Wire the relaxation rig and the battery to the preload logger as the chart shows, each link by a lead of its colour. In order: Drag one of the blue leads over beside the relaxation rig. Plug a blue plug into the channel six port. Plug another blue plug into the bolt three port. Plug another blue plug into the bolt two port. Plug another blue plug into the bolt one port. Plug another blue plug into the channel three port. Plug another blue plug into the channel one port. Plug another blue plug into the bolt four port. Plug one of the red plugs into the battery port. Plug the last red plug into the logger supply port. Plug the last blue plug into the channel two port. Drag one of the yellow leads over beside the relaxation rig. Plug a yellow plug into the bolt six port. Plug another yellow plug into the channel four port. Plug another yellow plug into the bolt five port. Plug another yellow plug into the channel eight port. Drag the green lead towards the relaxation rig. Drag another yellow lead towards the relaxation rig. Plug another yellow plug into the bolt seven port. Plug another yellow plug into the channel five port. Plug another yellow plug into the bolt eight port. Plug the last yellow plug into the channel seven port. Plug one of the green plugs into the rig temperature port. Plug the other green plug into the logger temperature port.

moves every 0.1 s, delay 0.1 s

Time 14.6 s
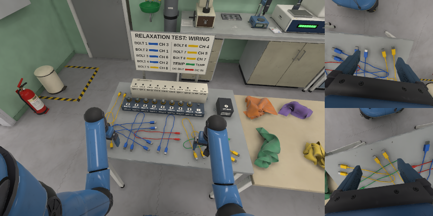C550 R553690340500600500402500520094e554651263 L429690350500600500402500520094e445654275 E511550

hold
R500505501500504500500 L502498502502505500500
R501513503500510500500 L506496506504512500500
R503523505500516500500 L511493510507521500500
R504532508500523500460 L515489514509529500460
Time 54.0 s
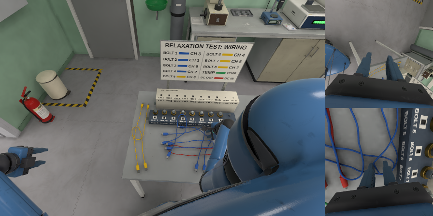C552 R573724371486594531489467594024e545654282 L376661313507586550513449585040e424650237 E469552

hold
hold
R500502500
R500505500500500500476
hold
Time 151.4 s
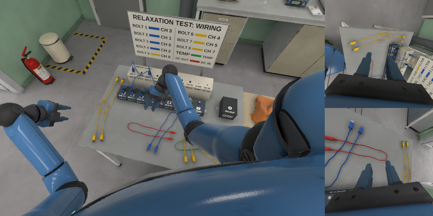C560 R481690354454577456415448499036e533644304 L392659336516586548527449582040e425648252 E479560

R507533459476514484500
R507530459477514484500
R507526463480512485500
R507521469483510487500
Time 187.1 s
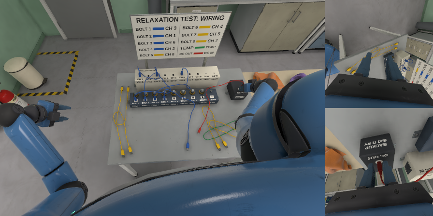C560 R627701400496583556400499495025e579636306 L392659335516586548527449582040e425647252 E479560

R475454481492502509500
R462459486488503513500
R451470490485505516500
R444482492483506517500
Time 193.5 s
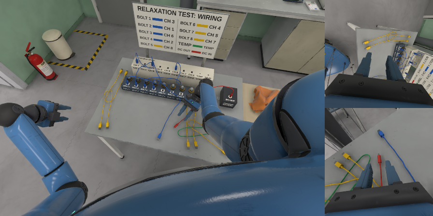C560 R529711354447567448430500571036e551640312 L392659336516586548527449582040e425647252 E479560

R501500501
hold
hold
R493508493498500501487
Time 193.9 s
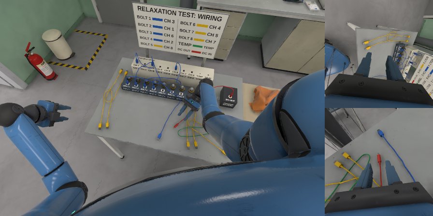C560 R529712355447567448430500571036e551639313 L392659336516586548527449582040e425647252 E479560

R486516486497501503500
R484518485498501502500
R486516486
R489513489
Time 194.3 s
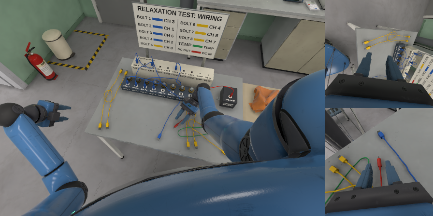C560 R524717350445564446430500572036e550640313 L392659335516586548527449582040e425648252 E479560

R492510492
R496505496
hold
hold
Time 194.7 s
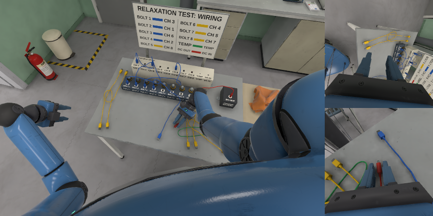C560 R520722347445564446430500572023e548641311 L392659336516586548527449582040e425647252 E479560

R501500500500500500477
hold
R500499500
hold
hold
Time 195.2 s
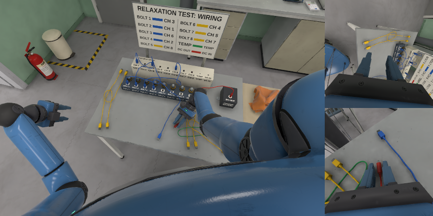C560 R521722346445564446430500572020e548641311 L392659336516586548527449582040e425647252 E479560

hold
hold
hold
R500490500
R500480501
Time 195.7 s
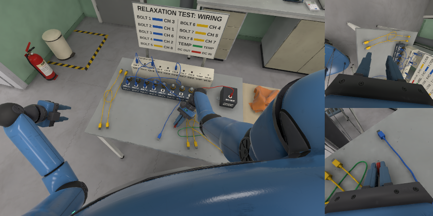C560 R520721346445564446430500572011e548641311 L392659335516586548527449582040e425647252 E479560

R504474510507501499500
R509469522516501498500
R516464532523500497500
R522462538526499495500
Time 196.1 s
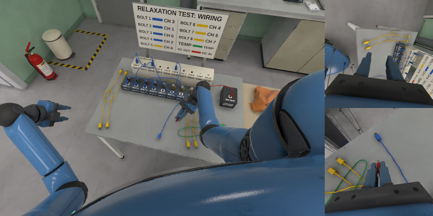C560 R523709354447574459431490572011e548645302 L392659336516586548527449582040e425647252 E479560

R526461538526497494500
R528460537526496493500
R529459535524495491500
R530459534522495489500
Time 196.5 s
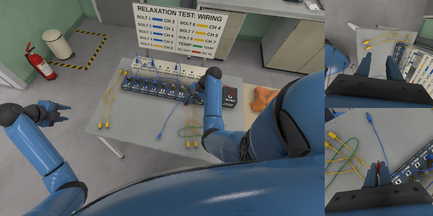C560 R535691370456589489426471560011e550647297 L392659336516586548527449582040e425647252 E479560

R532462536520494488500
R533469538519494486500
R535480543519495485500
R536490547519495483500
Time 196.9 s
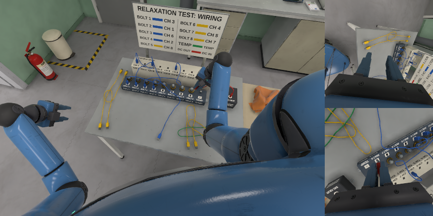C560 R550676386474596515415470544011e552645302 L392659336516586548527449582040e425647252 E479560

R535500549519496482500
R534507550520496482500
R532512549520495481500
R531516548520495481500
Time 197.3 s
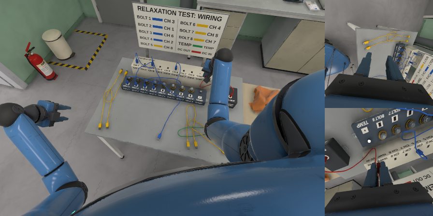C560 R565676408497591540406484531011e553642307 L392659335516586548527449582040e425648252 E479560

R526519540518496483500
R519522529514497487500
R509523515508499493500
R502521504
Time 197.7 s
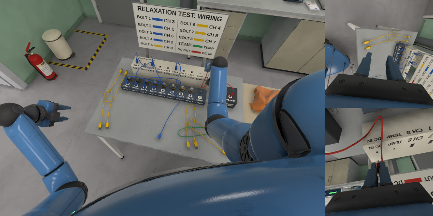C560 R575685424514579560403499523011e553641309 L392659335516586548527449582040e425648252 E479560

R499513499
hold
hold
hold
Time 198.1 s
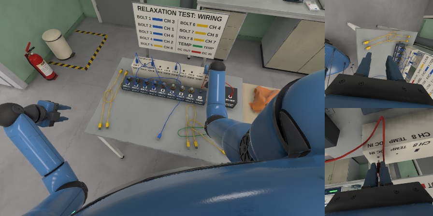C560 R576689424515578561403500524012e553641309 L392659336516586548527449582040e425647252 E479560

R500501500499500500500
R499503500498500500500
R499504499496499501500
R499505499
R500506500
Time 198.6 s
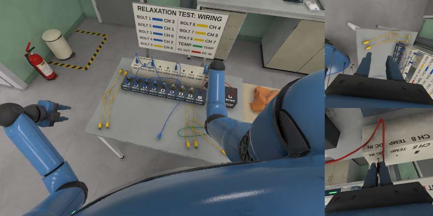C560 R575691424514580559403500523012e553641311 L392659336516586548527449582040e425648252 E479560

R500506500
R500505500499500500500
hold
R499504500
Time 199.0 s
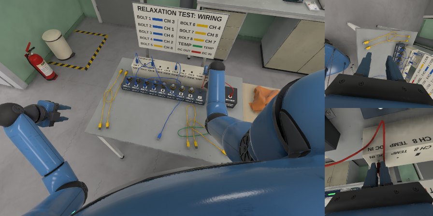C560 R575692424514580558403500523012e554640312 L392659336516586549527449582040e425648252 E479560

hold
hold
hold
R500505499
R500508499
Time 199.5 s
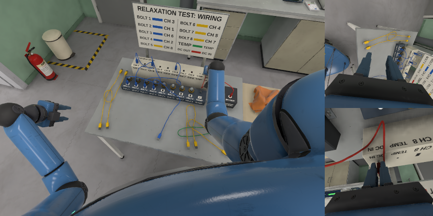C560 R575692424514580558403500523012e553640312 L392659336516586549527449582040e425648252 E479560

R499510499
R499511499499500501500
R499514499
R500516499
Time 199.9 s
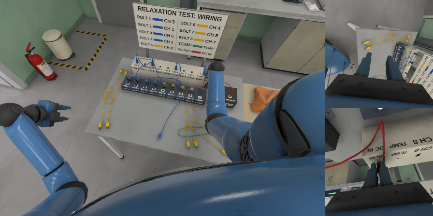C560 R575693425514579559403500523012e554640312 L392659336516586549527449582040e426648253 E479560

R500518499
R499519498
R499516498
R499512498
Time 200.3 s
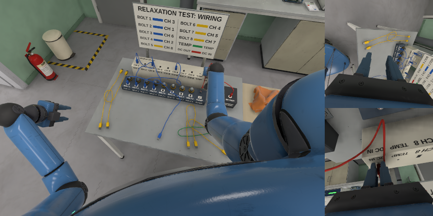C560 R576694426514578560403500523012e554640313 L392659336516586549527449582040e426648253 E479560

R499510498
R499507498
R499505498
R499503498
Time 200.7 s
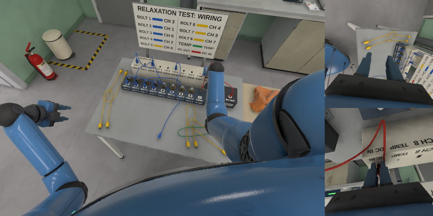C560 R575694425514579559403500523012e554640312 L392659336516586549527449582040e425648252 E479560

hold
hold
R500500500500500500500
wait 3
R500500500500500500510
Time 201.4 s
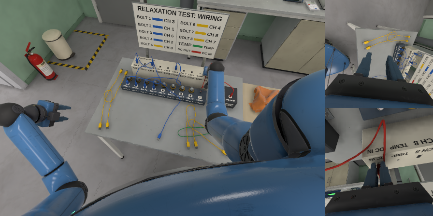C560 R575694424514580559403500523012e554640311 L392659336516586548527449582040e425647252 E479560

R500500500500500500508
hold
hold
hold
R500499501
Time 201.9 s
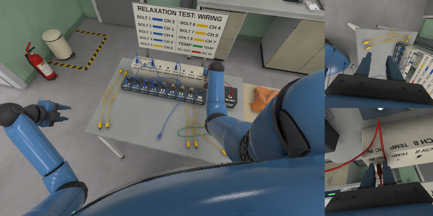C560 R575694424514580559403500523020e554640311 L392659336516586548527449582040e425647252 E479560

R501499503499500501500
R501498504
R501497505499500500500
hold
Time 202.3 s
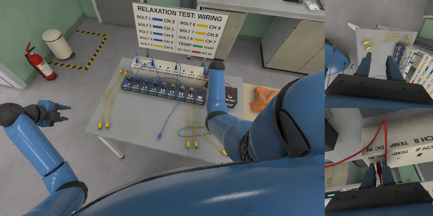C560 R576694426513581558403499523020e554639313 L392659336516586548527449582040e425647252 E479560

R500499501
hold
hold
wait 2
R501497501
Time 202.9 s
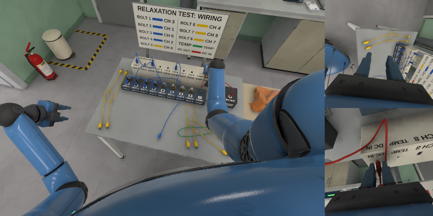C560 R576693426513581557403500523020e554638314 L392659336516586548527449582040e425647252 E479560

R501495502501501499480
R501496501
R500499500500500500500
hold
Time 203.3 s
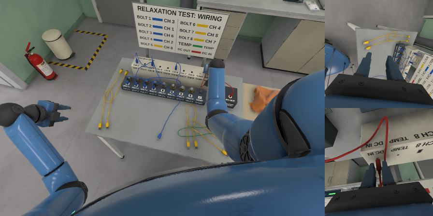C560 R576692427514580558403500524020e554638314 L392659335516586548527449582040e425647252 E479560

hold
hold
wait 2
R500500499501500500500
R500502499502500500500
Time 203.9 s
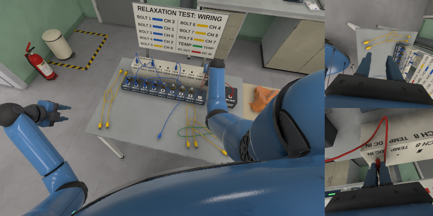C560 R576692427514580558403500524012e554638314 L392659336516586548527449582040e425647252 E479560

R500504499
R500506499
R500509499
R500511499499500500500
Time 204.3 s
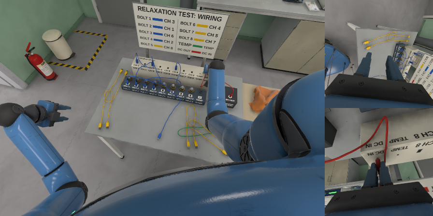C560 R576692428514579560403500524012e554639314 L392659336516586549527449582040e426648253 E479560

R500513498
R500515498
R500517498
R500513498
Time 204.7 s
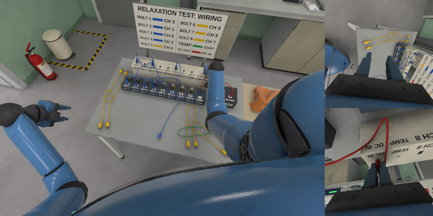C560 R576693428515578561403500524012e554639314 L392659336516586549527449582040e426648253 E479560

R500511499
R500508499
R500506499
R500503500
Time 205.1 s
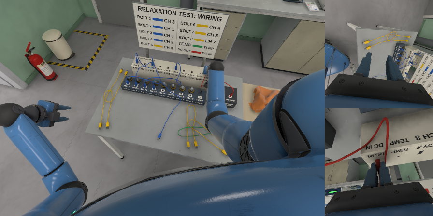C560 R576693427515578561403500524012e554639313 L392659336516586549527449582040e425648252 E479560

R500501500
R501499500
hold
hold
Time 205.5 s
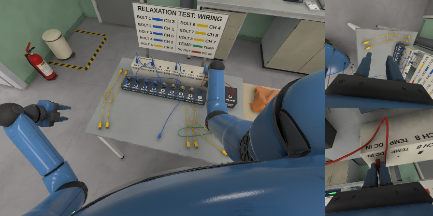C560 R576693427514579560403500523012e554639313 L392659335516586548527449582040e425647252 E479560

R500500500500500500513
hold
hold
hold
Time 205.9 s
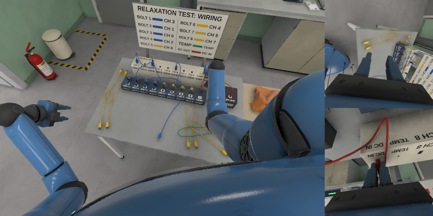C560 R576693427514579560403499523014e554639314 L392659336516586548527449582040e425647252 E479560

hold
hold
hold
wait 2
R499489493
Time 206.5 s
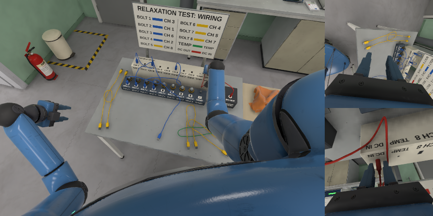C560 R576693427514579559403500523025e554639314 L392659336516586548527449582040e425647252 E479560

R497477485
R491462478498501502500
R484453472494502506511
R473460465488502511500
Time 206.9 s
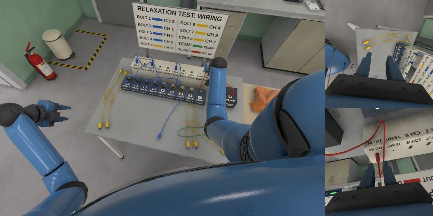C560 R574684421513580558403499524025e553642308 L392659335516586548527449582040e425647252 E479560

R463475461482502515500
R457492458480502516500
R454505457480501515500
R454513456479501514500
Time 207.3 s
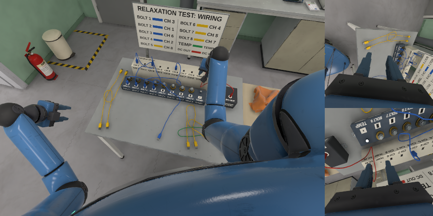C560 R557672402495593535406484530036e551643306 L392659336516586548527449582040e425647252 E479560

R454516455479502514500
R455520456480502514500
R456525457480501513500
R458531460479501511500
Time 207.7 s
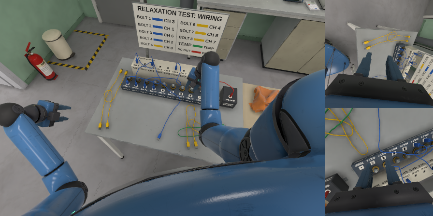C560 R537680383476597507411476538036e548645303 L392659336516586548527449582040e425647252 E479560

R461537463478502510500
R462539464476502509500
R464539462475501508500
R466536460474501507500
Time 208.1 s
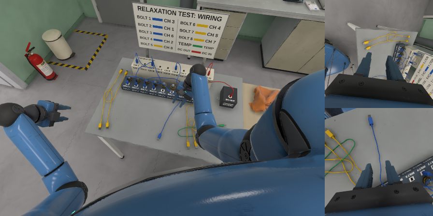C560 R519697366463589475415479549036e545646301 L392659336516586548527449582040e425647252 E479560

R468532457473500506500
R473525458475499504500
R479519463478499502500
R485512471483499502500
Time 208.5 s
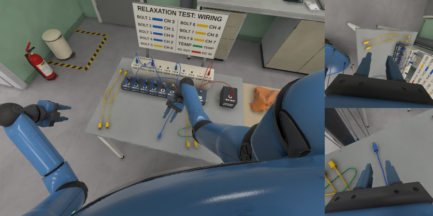C560 R506710348457570443416493554036e541644305 L392659336516586548527449582040e425648252 E479560

R491507479488500501500
R496503488494500500500
hold
hold
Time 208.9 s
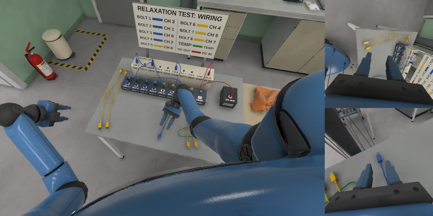C560 R502713340457560433416500554036e539642309 L392659335516586548527449582040e425648252 E479560

hold
R494506492499500501495
R488513483498500502500
R487516480
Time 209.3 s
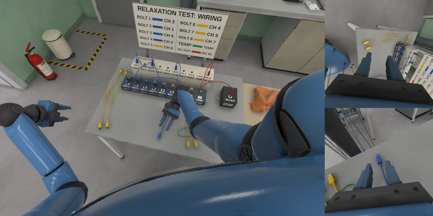C560 R501715338456559432416500554036e538642309 L392659336516586548527449582040e425647252 E479560

R488515483
R491512487
R495509490
R498505495
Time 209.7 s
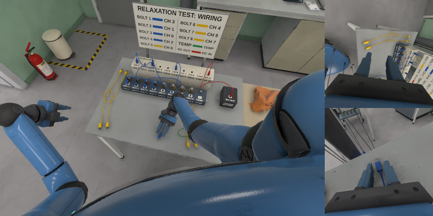C560 R496721331456558432416500554031e537643306 L392659336516586548527449582040e425647252 E479560

hold
hold
R500499500500500500469
hold
hold
